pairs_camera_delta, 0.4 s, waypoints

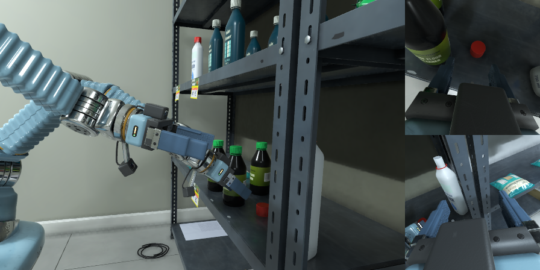R 2 17 442, 96 26 -11, -14 11 -98, 94. L 98 151 708, 69 60 40, 43 11 -90, 66. Camera 307, 2 -99 -11

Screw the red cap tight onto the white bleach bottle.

R: position x=-1 y=-1 z=+0 rotation rx=+0.0 ry=+0.1 rz=+0.0 | L: position x=+35 y=+13 z=+4 rotation rx=-0.7 ry=+0.4 rz=+0.9
